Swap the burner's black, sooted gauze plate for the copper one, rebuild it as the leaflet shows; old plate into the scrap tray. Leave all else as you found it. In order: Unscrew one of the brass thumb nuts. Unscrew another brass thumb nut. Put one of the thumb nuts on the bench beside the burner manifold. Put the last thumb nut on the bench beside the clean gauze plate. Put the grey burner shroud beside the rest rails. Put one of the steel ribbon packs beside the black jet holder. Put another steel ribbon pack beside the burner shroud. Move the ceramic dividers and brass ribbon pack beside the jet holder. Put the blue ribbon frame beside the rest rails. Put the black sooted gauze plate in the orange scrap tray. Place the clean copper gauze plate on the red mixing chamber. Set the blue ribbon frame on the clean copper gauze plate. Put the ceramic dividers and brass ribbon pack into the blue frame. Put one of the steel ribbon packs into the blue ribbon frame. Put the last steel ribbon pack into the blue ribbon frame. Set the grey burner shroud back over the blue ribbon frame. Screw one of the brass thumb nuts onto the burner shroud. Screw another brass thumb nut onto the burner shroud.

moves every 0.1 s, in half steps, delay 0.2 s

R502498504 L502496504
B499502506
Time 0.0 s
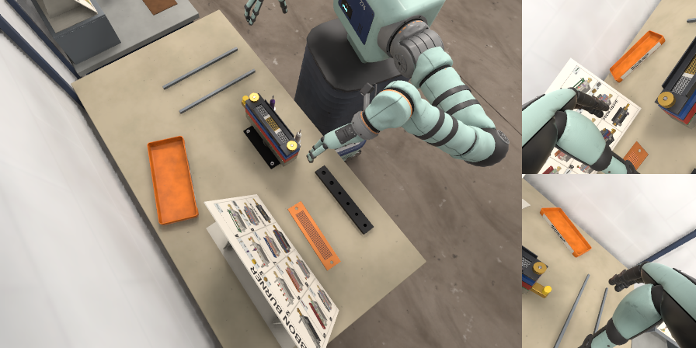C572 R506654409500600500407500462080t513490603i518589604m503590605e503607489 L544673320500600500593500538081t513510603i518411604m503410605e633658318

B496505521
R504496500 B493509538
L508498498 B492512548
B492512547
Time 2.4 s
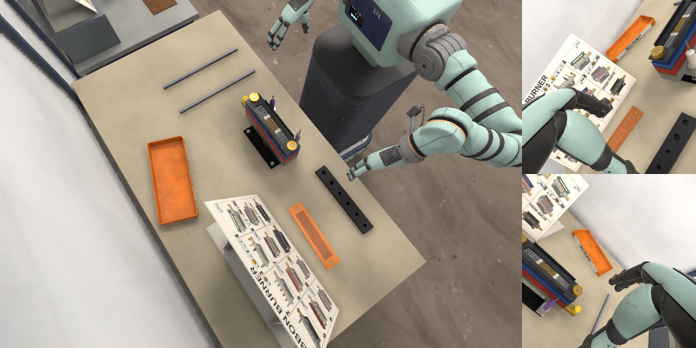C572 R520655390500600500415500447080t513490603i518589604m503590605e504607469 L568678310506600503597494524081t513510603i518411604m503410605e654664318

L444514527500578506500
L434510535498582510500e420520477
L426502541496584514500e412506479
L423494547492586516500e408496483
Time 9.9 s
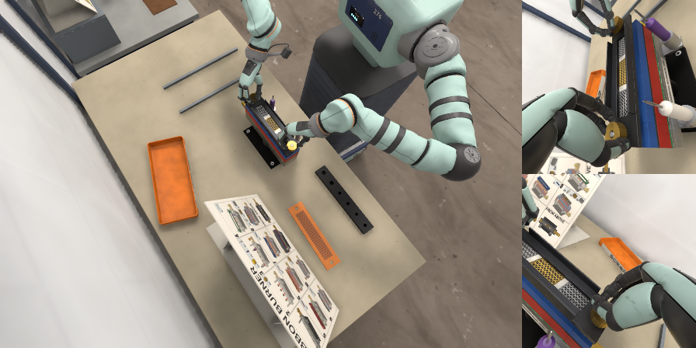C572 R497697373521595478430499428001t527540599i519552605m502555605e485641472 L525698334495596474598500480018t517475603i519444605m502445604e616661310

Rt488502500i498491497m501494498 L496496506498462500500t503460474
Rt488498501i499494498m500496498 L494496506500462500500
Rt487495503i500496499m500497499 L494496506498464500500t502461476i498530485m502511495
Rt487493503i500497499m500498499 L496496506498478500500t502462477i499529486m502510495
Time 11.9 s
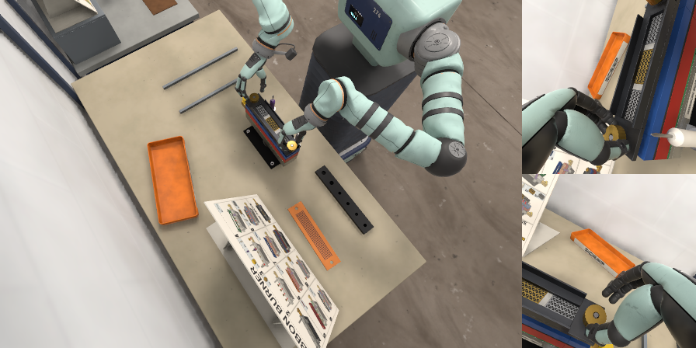C572 R497692374512595471408500462039t513513604i517565606m504565605e489634465 L525698335505596473598500519019t516476604i518445605m503444605e608659311

R502496502502540500500 Lt499489497i500504499m500503499
R504498502502538502500 Lt498491498i500502500m500502500
R504496500500538502500 Li499504499m500503499
R502496500500538500500 Lt499487497i499505499m500504499
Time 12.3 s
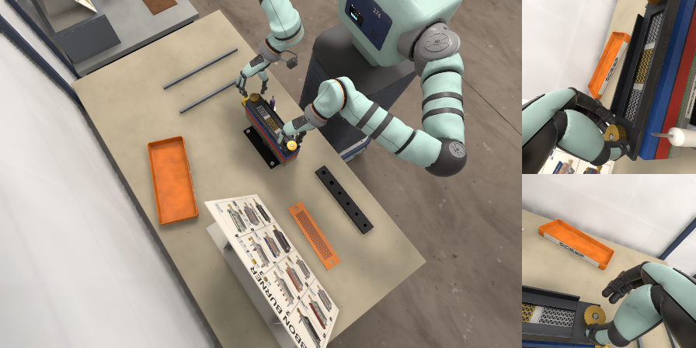C572 R497692375503595469400500490039t513513604i517565606m504565605e493630458 L525698335505596473598500519021t516477605i518444605m503443605e608659311

R502496502500538500500e518500464
R504498502500538500500 Lt499488497
R504498500500538500500 Lt499489497
R502496500500534500500 Lt499490497i500504499
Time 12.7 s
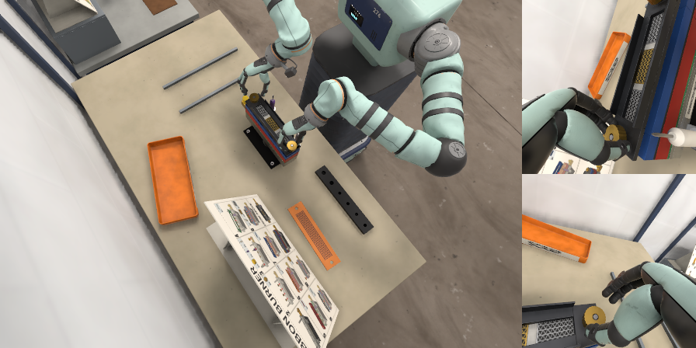C572 R497692374494595469402500520039t513513604i517565606m504565605e498629450 L525698335505596473598500519021t516477605i517444605m503443605e608659311

R502496502502522500500 Li500503499m500503499
hold
Lt499487497i500505499m500504499
Lt500484495i500508498m501505498
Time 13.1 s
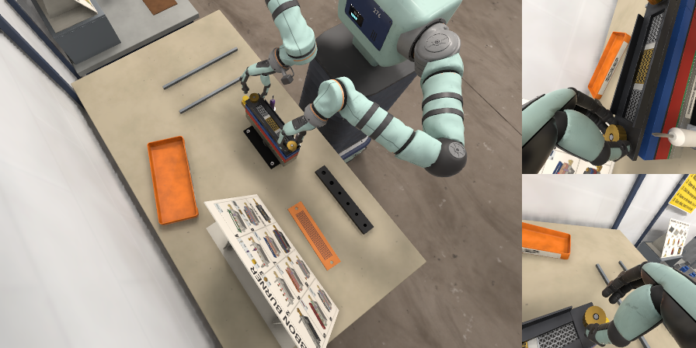C572 R497692374489595471407500536039t513513604i517565606m504565605e501629445 L525698335505596473598500519021t516477605i518444605m503443605e608659311

Lt500482495i500509498m501506498
Lt500483495i499508498
Li499507498m500505498
R500496504 Lt499485495i499506498
Lt499486496
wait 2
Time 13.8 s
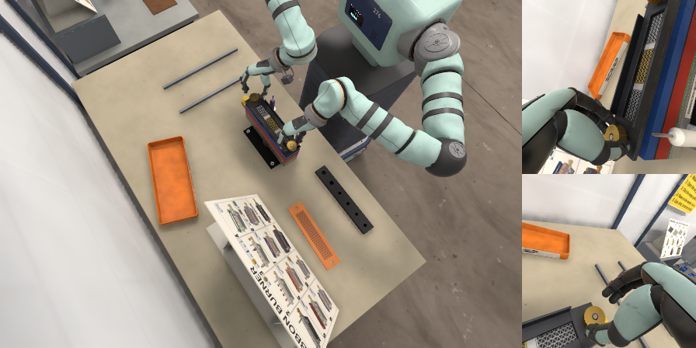C572 R497691375489595471407500536039t513513604i517565606m504565605e501628445 L525698335505596473598500519021t517477604i518444605m503444605e608659311

R502514502 Lt500484495i500507498
R502530500498500502500
R500528500
R500518502
R500508504
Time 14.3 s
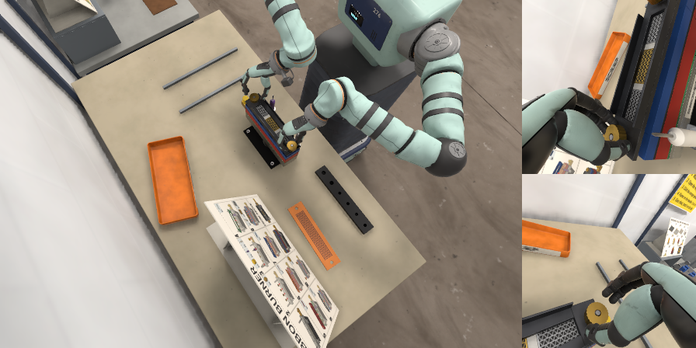C572 R497696374488595471407499536039t513513604i517565606m504565605e501631444 L525698335505596473598500519020t517477604i518444605m503444605e608659311

hold
hold
Rt500503500i500496500m500497500
Rt500509500i500491500m500492500
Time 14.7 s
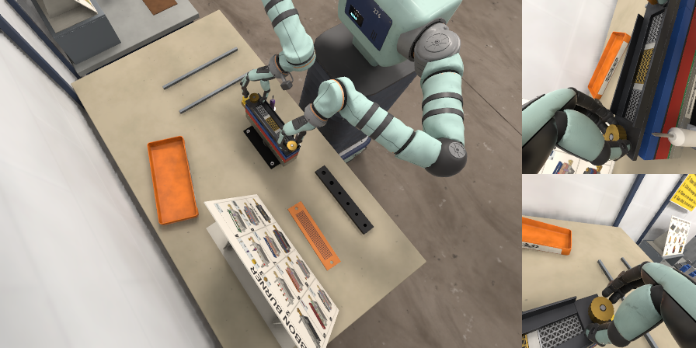C572 R497698374488595471407500536039t513513604i517565606m504565605e500632444 L525698335505596473598500519020t517477604i518444605m503444605e608659311

Rt500510500i500491500m500490500
Rt501514498i500491498m500496499
Rt503531488i499480492m500491496
Rt506543475i499470485m500487493
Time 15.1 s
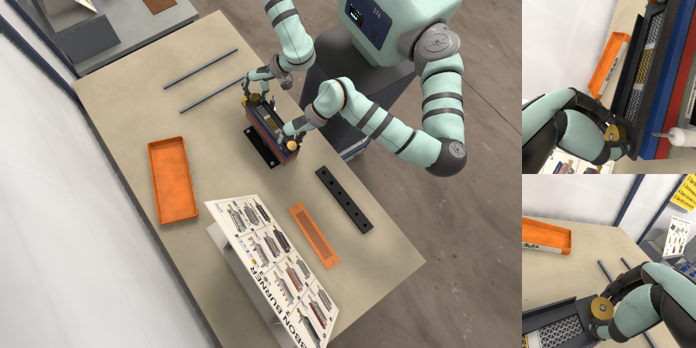C572 R497698374488595471407500536024t513521604i518557606m504557605e500632444 L525698335505596473598500519020t517477604i518444605m503444605e608659311

R500496502500498500500t506544472i499469484m500486494
R500496504500484500500t507546468i499467481m501485493
R498496506500470500500
R496496506500464500500t506544469 Lt499483495
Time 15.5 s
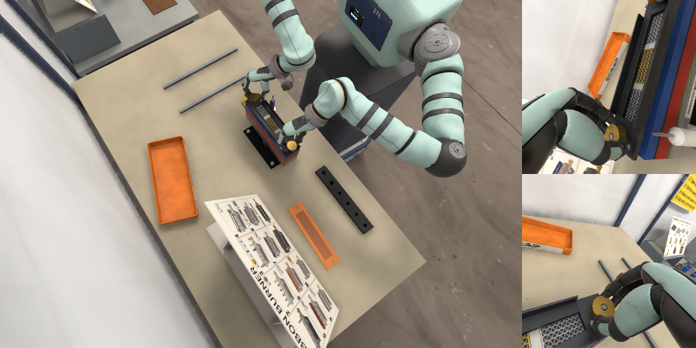C572 R497698374490595470405499531019t514524604i518556605m503556604e500632445 L525698335505596473598500519020t517477604i518444605m503444605e608659311

R496496506500462500500t504543471i498468483m501487494
R498494506500460500500t501541475i498471485m500489496
R498494504498460500500t498538478i499473487m500492497 Lt500483495
R498494504498460498500t496536480i499475488m500494498e472516544
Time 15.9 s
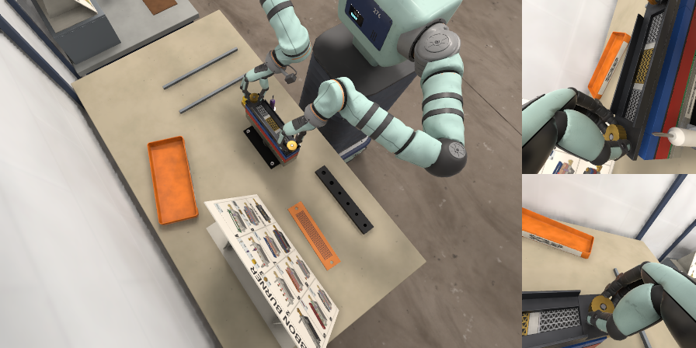C572 R497698375498595469400499504018t520524604i518556605m503553603e495632452 L525698335505596473598500519020t517477604i518444605m503444605e608659311

R498494504500458498500t494534482i500476489m501495499
R498494504500458500500t492532483i500476490m501496499
R498494504500460500500
R498494504498460498500t492534482m501495498
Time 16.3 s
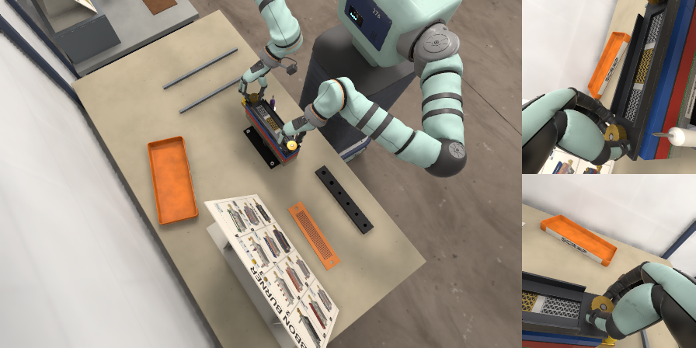C572 R497698374507595470403499475018t521524604i517556605m503553603e490635460 L525698335505596473598500519020t517477604i518444605m503444605e608659311

R494494506498460498500t494532483i491484493m501491497
R490496508500460500500t500530485i490488495m501487496 Li499509498m500506498
R488498508500462500500t506530485i492486493m501488496
R486498508500462498500i496482491
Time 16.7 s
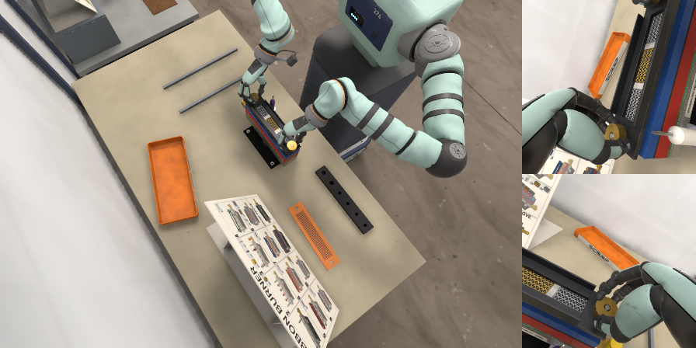C572 R498698373515595474415499447017t510526603i521552605m503559605e487638467 L525698335505596473598500519020t518475604i518443605m503443605e608659311

R486498508498464498500 Lt498485495
R488498510498480500500t505533482i498479490m501487495 Lt497486496i499509498
R488498510500494500500t503536480i499477489m501487495 Lt497487496i499508498
Rt502537477i499476487m501486494 Lm501505498
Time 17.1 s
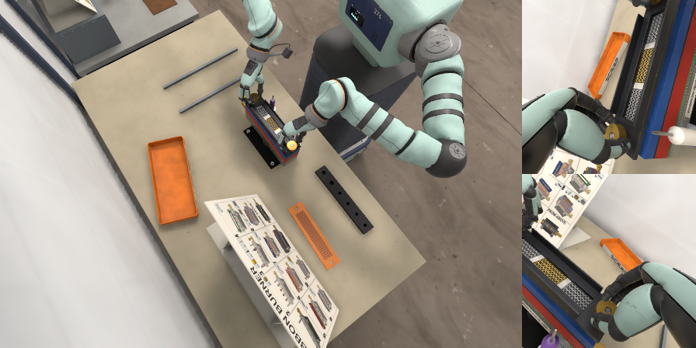C572 R498698373521595477430499428016t517526603i518553604m503557604e486641471 L525698335505596473598500519020t518476604i518443605m503443605e608659311

Rt501540475i496473486m501482493 Lt497488496i500507498
Rt499531484i497479491m500487496 Lt497488497
Rt498511497i500493498m500496499
Rt497498500i504500500m500502500 Lt498485496i499508498
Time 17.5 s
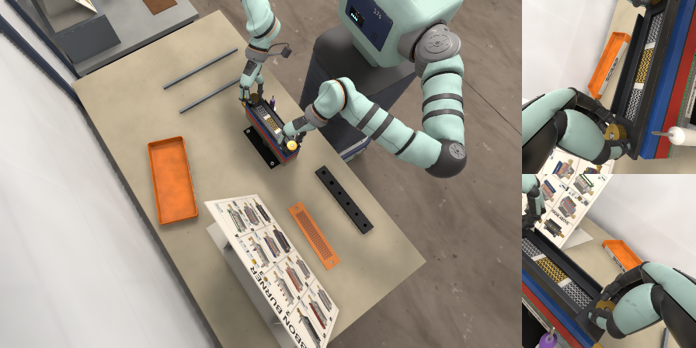C572 R498698373522595478431499428013t522528603i517552604m504556604e486641471 L525698335505596473598500519020t518476604i518444605m503444605e608659311

Rt496497500i504501500m500504500 Lt498484495m500506498
Rt496497500i501501500m500504500
Rt496498500i501501499m500503500 Lm500505498
Rt495494500i501504499m500506500
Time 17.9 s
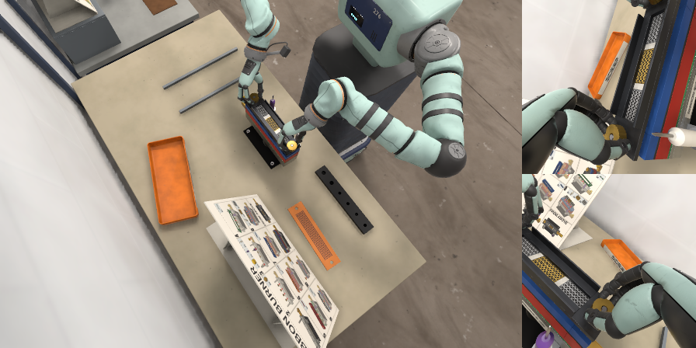C572 R497698374522595478430499428022t523523603i520556605m503559604e485641472 L525698335505596473598500519020t517476604i517444605m503444604e608659311

Rt492491500i499508500m500507501
Rt491490501i498510501m500505501 Lt498485495i500507498
Rt495495501i497505501m500501501
R502494502
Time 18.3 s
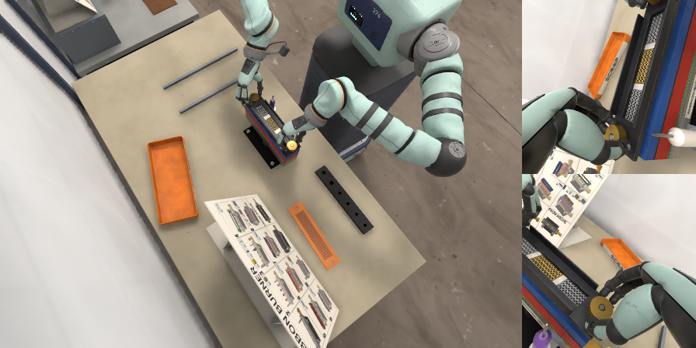C572 R496698374522595478430499428038t515514604i520564605m503566605e485641472 L525698335505596473598500519020t517477604i517444605m503444604e608659311

R502478502t500501500
R502464502500502500500 Lt498483495i500508498
R502472502500516500500 Lt498482495
R502486502500532500500
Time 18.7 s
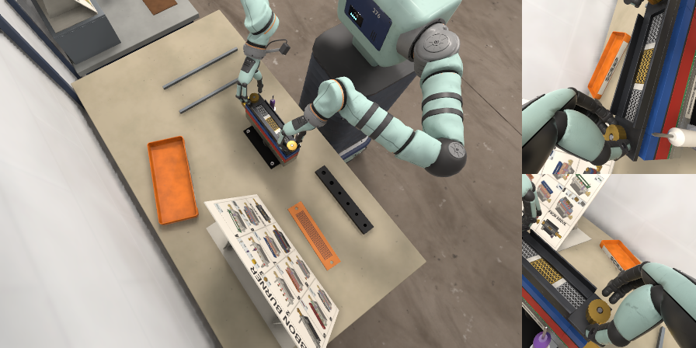C572 R496694374522595478430499429039t513513604i518565605m503565605e486638472 L525698335505596473598500519020t517477604i518444605m503444604e608659311

R504494502500538500500
R504498502500538500500 Lt497484495
R502498502500538500500 Lt497485495i500507498
R502496502500538500500 Lt497486496i500506498m501504499
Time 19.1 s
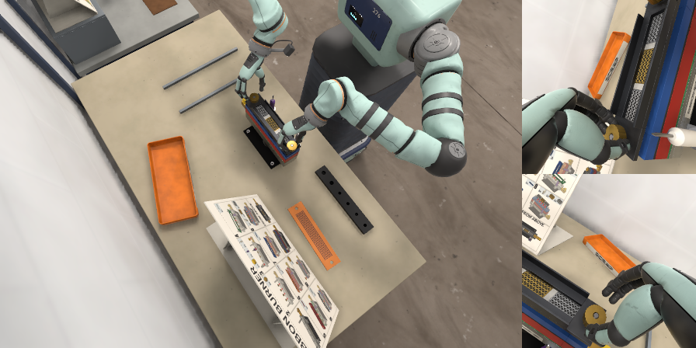C572 R497692374516595473414500449039t513513604i518565605m503565605e488635468 L525698335505596473598500519020t517476605i518444605m503444604e608659311

R504496502500538500500 Lt497487496
R504496502500538500500
R502498502502538500500 Lt497486496m500505499
R502496502502538502500 Lt498484495i499507498m500506498
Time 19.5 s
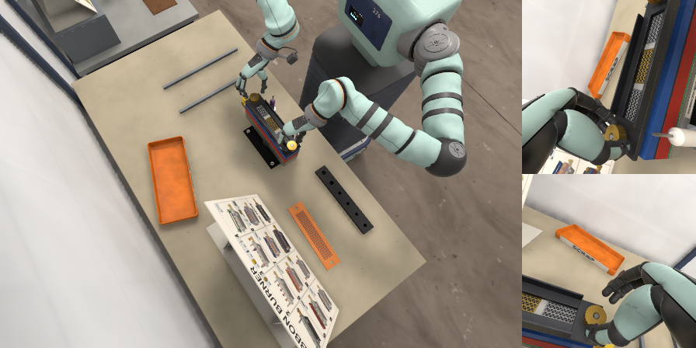C572 R497692374508595469403500476039t513513604i518565605m503565605e491631461 L525698335505596473598500519021t517477604i518444605m503443605e608659311

R504496502500538502500 Lt498483495i499508498
R504496500500538500500
R504498500500538500500 Li500507498
R502498502500538500500 Lt498484495
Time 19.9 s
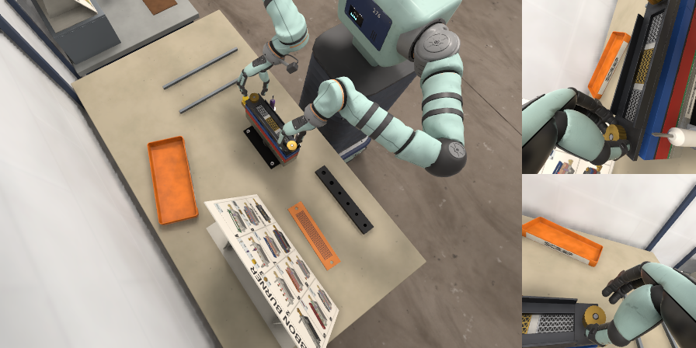C572 R497692374498595468400500505039t513513604i518565605m503565605e496628453 L525698335505596473598500519020t517477605i518444605m503444605e608659311

R502496502500538500500 Lt498485495m500505498
R502496500500536500500 Li499506499
R502496502500522500500
Lt498484495
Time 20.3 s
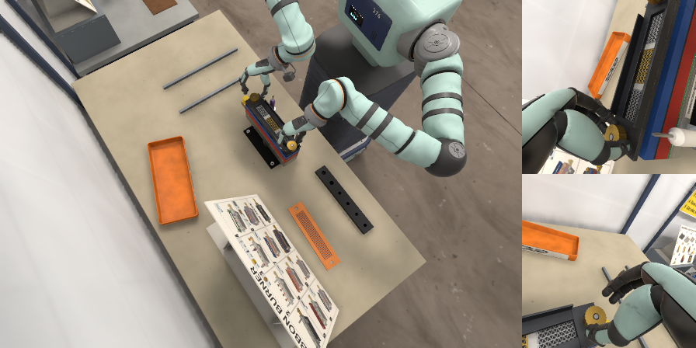C572 R497692374490595470406500533039t513513604i518565605m503565605e501627446 L525698335505596473598500519020t517477604i518444605m503444605e608659311

hold
R500498502
R500500502 Lt498486496
R500514500
R500528500502500500500
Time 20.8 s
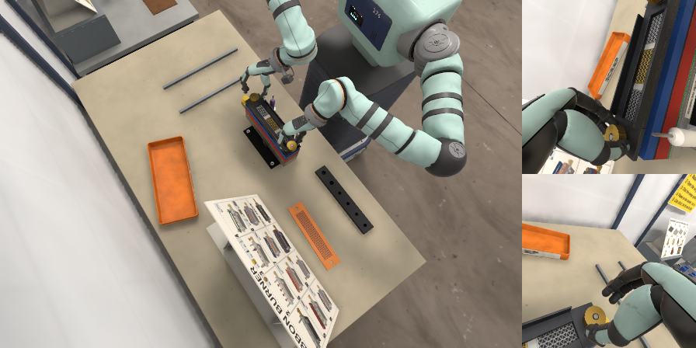C572 R497692374489595470407500536039t513513604i518565605m503565605e502627445 L525698335505596473598500519020t517477604i518444605m502444605e608659311

R500526502
R500518502 Lt498487496i500506498
hold
R500500502 Lm501504499
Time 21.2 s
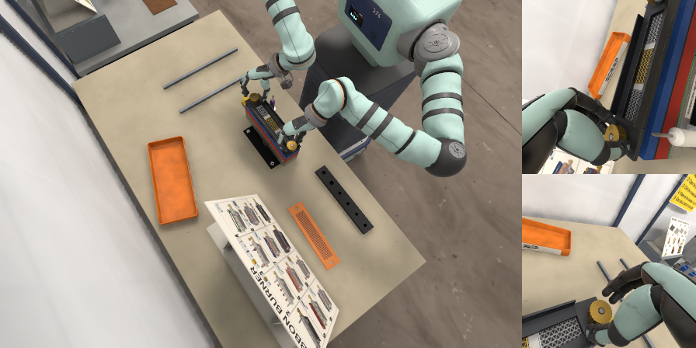C572 R497697374489595472407500536039t513513604i518565605m503565605e501630444 L525698335505596473598500519020t517477604i518444605m502444605e608659311

Rt500503500i500497500m500497500 Lt498484495i500507498m501505498
Rt500508500i500492500m500491500 Lt499481494i500508498m501506498
Rt500512500i500488500m500488500 Li499509498
Rt500505499i500497499m500498499
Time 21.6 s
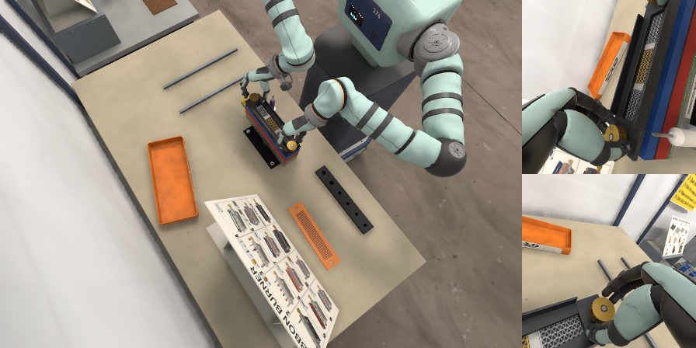C572 R497698374489595471407500536033t513516604i518562605m503562605e501631443 L525698335505596473598500519020t517477604i518444605m503444605e608659311

Rt502522493i499486496m500493497
Rt505540480i499475489m501487494 Lt498482495i500508498
R500496502500498500500t507548467i498467482m501482492 Lt498484495i500507498
R500496506500484500500t507547468i501467482e486508514 Lt498485496i500506498m500505498
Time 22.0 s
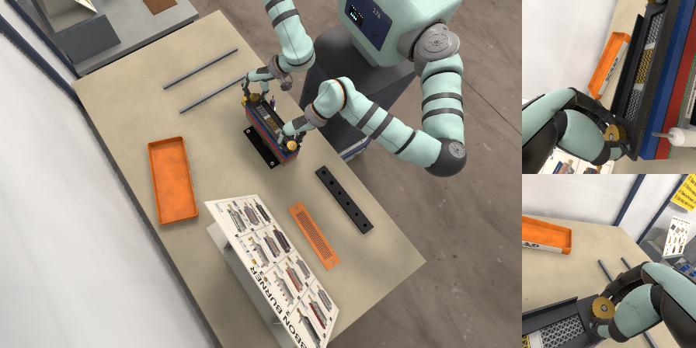C572 R497698374489595471407500536021t513523604i516556605m503556604e501631443 L525698335505596473598500519020t517477604i518444605m503444605e608659311

R500496508500470500500t507547467i502466481m501482492 Lt498486496
R498496506498464500500 Lt498487497i499505499m500504499
R498496506498462500500t505545469i499468483m499482492
R498496506500460500500t504543473i498471485m498483493 Lt498486496
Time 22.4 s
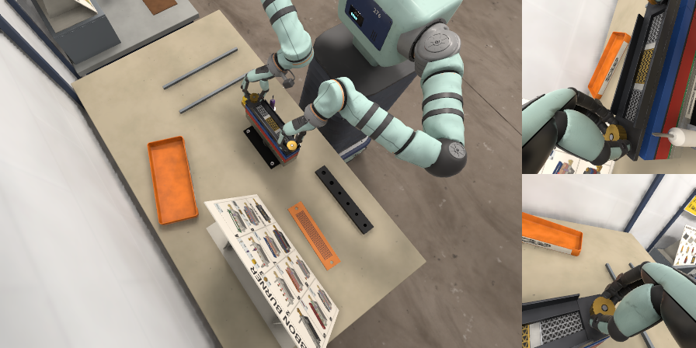C572 R497698374494595470402500518019t515523604i518555605m506556604e498631448 L525698335505596473598500519020t517477605i518444605m503444605e608659311

R498496506500460500500t503540477i498474488m499485494 Lt498487496
R498496506500462500500t502536481i499476490m501487495 Lt498489497i500504499
R496496506500462500500t501533484i498478491m501488495 Lt498491498i500503499m500503499
R496496506500462498500t500530486i499479492m500489496
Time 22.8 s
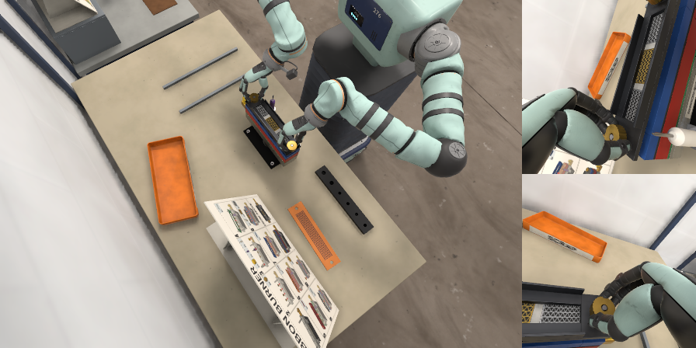C572 R497698374503595469401499489019t515524604i518556605m504556605e493633456 L525698335505596473598500519021t517477605i518444605m503444605e608659311

R496498506500462498500t498529487i502479492m500490496
R496498506500460500500t497529488m500491497 Lt498489497i500504499
R496498506500460500500t498531486i501478491m501490496 Lt498488497i500505499m501504499
R496498504500462498500t498533484i501477491
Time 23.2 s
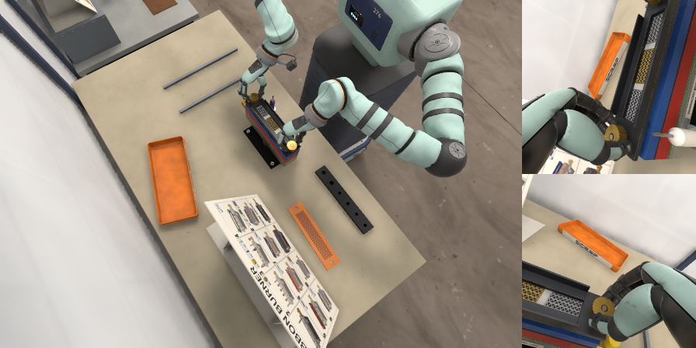C572 R497698374511595472408499460020t516523604i516556605m503555604e489635463 L525698335505596473598500519021t517477605i518444605m503443605e608659311

R496498504500462498500t499535483i501476490m501489496 Lt498487496m500504498
R496496504500462500500t499536481i500475489m501488495
R496498502498464500500t501536482i495480491 Lt498488497
R494498504498478498500t502533484i493486494 Lt498487496i499506498m501505498
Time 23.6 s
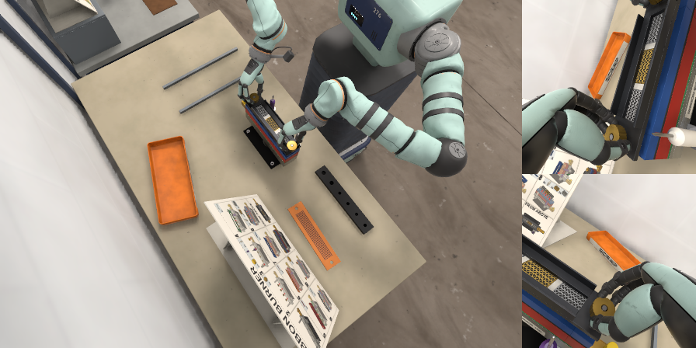C572 R497698374519595477423500436017t512524604i524551604m504557605e487638469 L525698335505596473598500519021t517477604i518444605m503443605e608659311

Rt503531485 Lt498486496i499507498m501506498
Rt503530486i494486494 Lt498485496i499508498
R494498506500500500500t504530487 Lt499483495i500509498m500507498
Rm501487495
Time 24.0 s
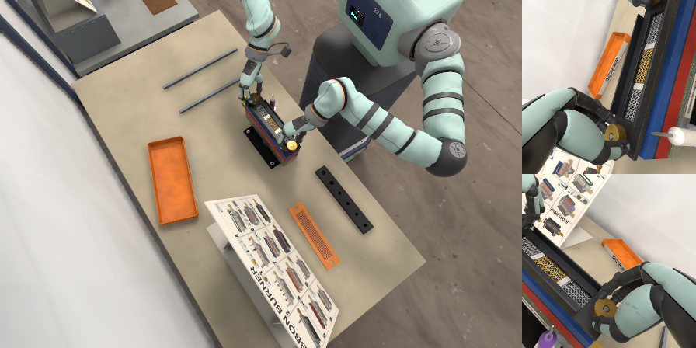C572 R498698374522595478430500428018t511524604i522553605m503557605e486639471 L525698335505596473598500519020t517476604i518444605m503443605e608659311

Rt503523491i496487495m500490496 L498498500500498500500t499487496i500507498m500505498
R492498504t500508498i498496499m500496499 L496498500500484498500t499495499i499502499m500501499
R490498502t499500500i501500500m500501500 L494498498500468498500t500501500i499499500m500499500
R488500498t499499500i501501500m501502500 L490498496498462500500t500501500i499498500m500498500
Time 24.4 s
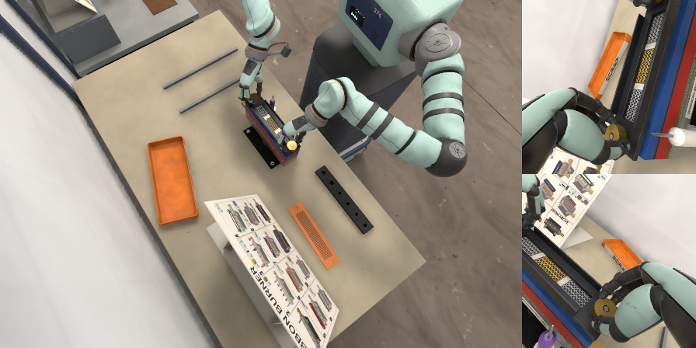C572 R497698374522595478431499428020t512523604i521554605m503557605e486639471 L525698335506596474597500524021t517477605i519444605m503443605e607659311

R486500496t499500499i500501500m500503500 L486498494498464500500t500500499i500497500m500497500
R486500492t498502499i500503500m500504500 L486498492500478500500t500499499i500497500m500497500
R486500490502500500500t498499499i500506500m500506500 L484498492502492500500t500501499i500494500m500494500
R478502490514502502500t498497499i499512500m500512500 L476500494512496498500t498505499i500489500m501489500
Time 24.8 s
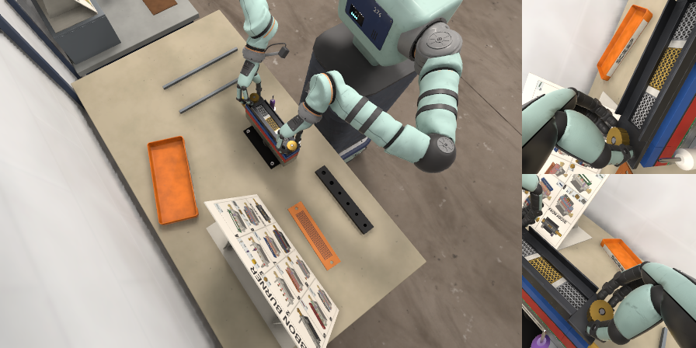C572 R495698373522595479430500428031t513514605i522555605m503559605e486640470 L523698334512596476589500546033t516486605i518441605m503441604e600657313

R468504488526502506500t499495499i497513500m500511500 L470502496522496496500t497504499
R466504486532502508500i497510500m500506500 L468502494528496494500t497500499
R472504482532502506500t499505500 L470502490530496496500t497496500m500498501
R480504476532502506500t502507500i499502500 L476504480530496496500t495494500
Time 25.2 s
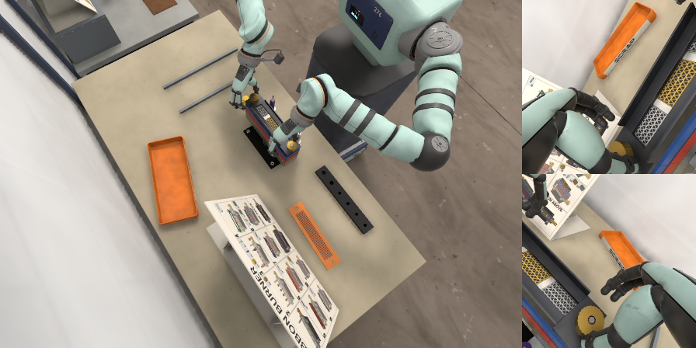C572 R490699371519598494430509430056t510501604i519569605m503571605e489637462 L518699333516598490587491548055t516498604i518431605m503430605e597658314

R492502470530502508500t504507500i499501500 L486502472528498496500t494494500i500499501
R508498470518502506500t505507500 L498500470518498498500t493493500
R520494476t505504500 L510498472t491494500
R526494488t504502501 L520496482t493498500
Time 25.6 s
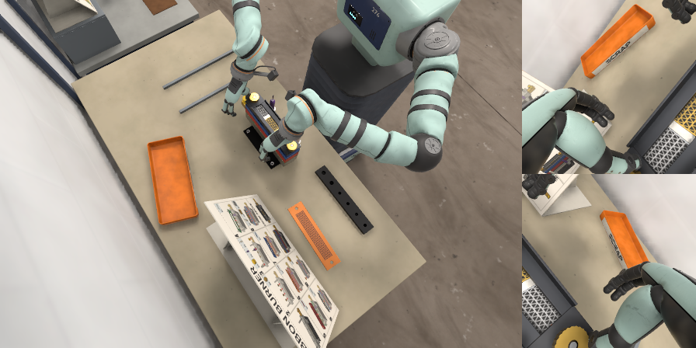C572 R487700366516598514428521433049t511509604i518571605m503571605e496635449 L513700329519598510585479548049t515491604i518429606m503430606e597660314

R526496498t502499501 L524494490t499501500
R524496508500500500500t500498500 L524496500t503502500
R520498516t499497500 L522498508t504503500
R512498524t498496500 L518498516
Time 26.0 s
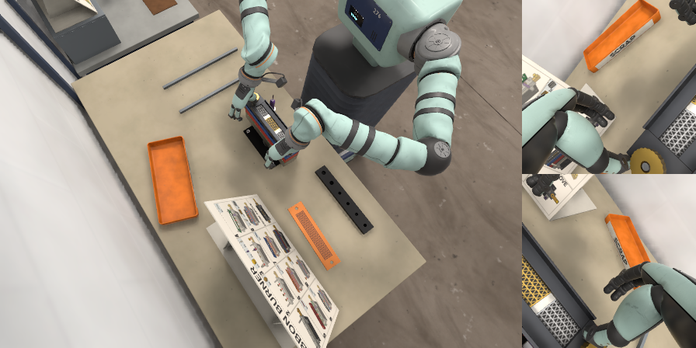C572 R493700364515598514428520433046t515512604i518571605m503571605e497634447 L518700326518598510586479548048t510490604i518429606m503430606e602660312

R506498530t497495500 L514496524
R496498530t495494500 L506496532
R486498530t492494500 L494494534t505504501
R474498524t490496500 L482494530t507503501
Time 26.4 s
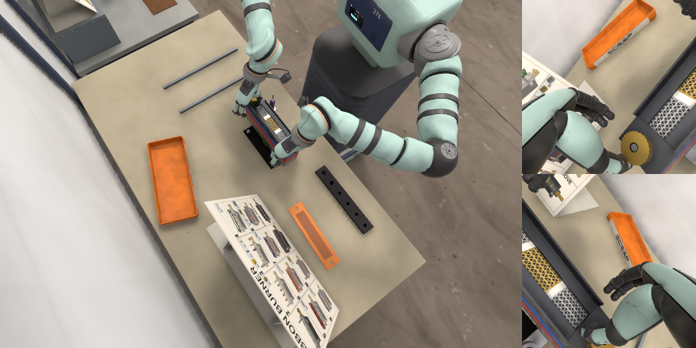C572 R494700368515598514428520434049t519509604i518571605m503571605e496632451 L521700329518598510586479547049t508491604i518429606m503430606e603659312

R468498512t488500500 L472496522t510499501
R466498498t489506500 L468498508t510494501
R470498486t492511500 L470500492t507490501
R484500474t498512500 L478500480t503488500
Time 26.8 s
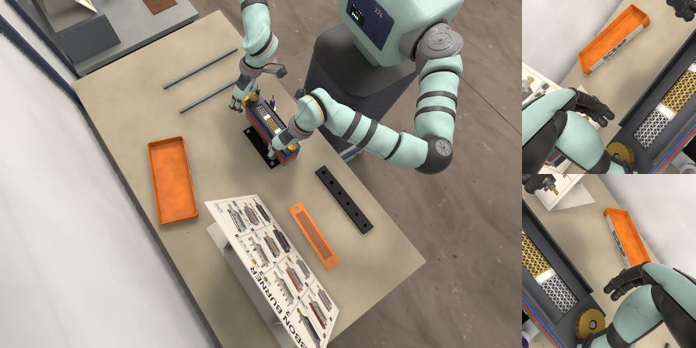C572 R490699371515598514428520434060t509498604i518571605m503571605e495633453 L517699333518598510586479547059t515501604i518429606m503430606e598659313

R502498472t501509500 L490498474t499491500
R516494478t504503500 L506494476t496495500
R522494486t505499500 L516494482t495501500
R524496498t506497500 L520494490
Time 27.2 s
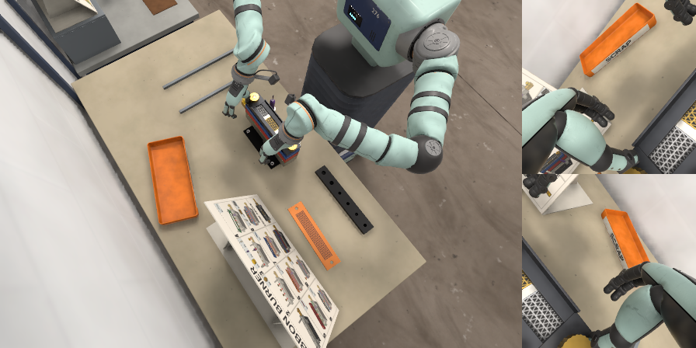C572 R488700365515598515428521434047t507511604i518571605m503571605e496635448 L514700328519598510585479547047t517489605i518429606m503430606e598660313

R526498506 L522496496t496505500
R524498516t504494501 L524498506t497506500
R520498524t502493501 L526496516t498507500
R510498530t500492500 L520494524t500506500
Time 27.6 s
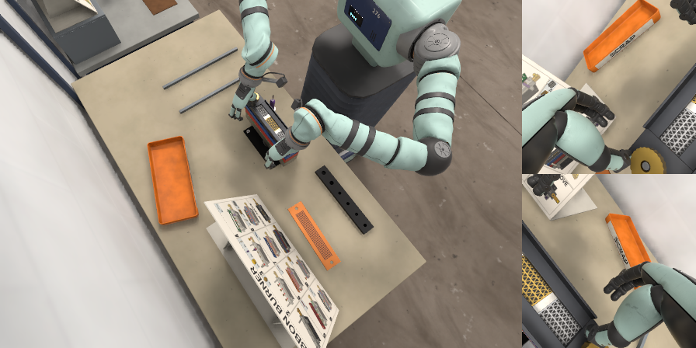C572 R493700364515598514428521434045t515513604i518571605m503571605e497633447 L518700326518598510586479547047t512489605i518429606m503430606e602659312

R498496532t497493500 L508494530t501506500
R486496528t495494500 L494496532t503505500
R476498522t493497500 L484496528t505502500
R470498512t491501500 L476496520t507499500
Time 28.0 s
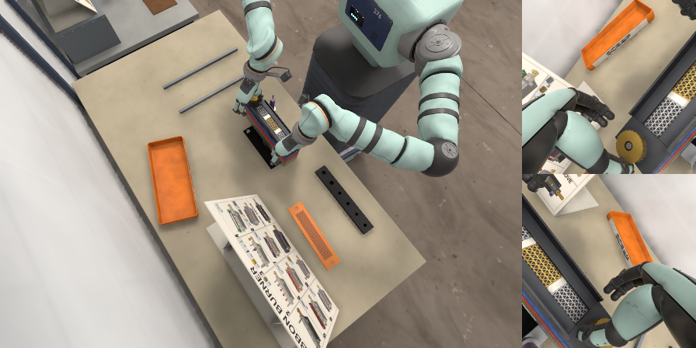C572 R494699369515598514428520434055t519503605i518571605m503571605e495632452 L521700330518598510586480547054t507496604i518429606m503430606e603659312

R468498502t491506500 L472498510t508495501
R470498488t492511500 L470498496t506492501
R478498476t496514500 L472498484t502490500
R494500472t501513500 L484498474t499488500
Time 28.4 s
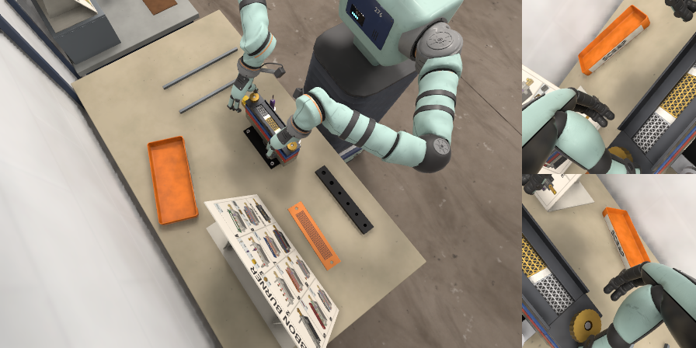C572 R489699370515598514428520434059t507499604i518571605m503571605e495634452 L516699333518598510586479547059t517501604i518429606m503430606e598659313

R510498474t505510500 L500498470t496490500
R522494482t505503500 L514496476t495494500
R526492492t504498501 L520494486t496500500
R526496504 L522494496t498503500
